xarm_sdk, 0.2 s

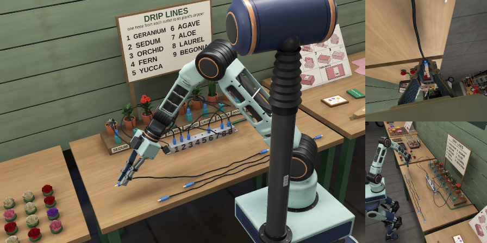R 412 447 109, -3 65 -76, -99 -14 -8, 12. Base. Camera -688 583 984, 81 -28 -52, -37 -93 -8
arm.set_servo_cartesian([411.5, 446.6, 108.7, -173.9, 40.2, -78.2])
arm.set_gripper_position(75)
base.move(0.0, 0.0, 0.0)

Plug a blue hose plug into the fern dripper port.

arm.set_servo_cartesian([426.1, 432.7, 158.7, -167.1, 30.7, -66.2])
arm.set_gripper_position(0)
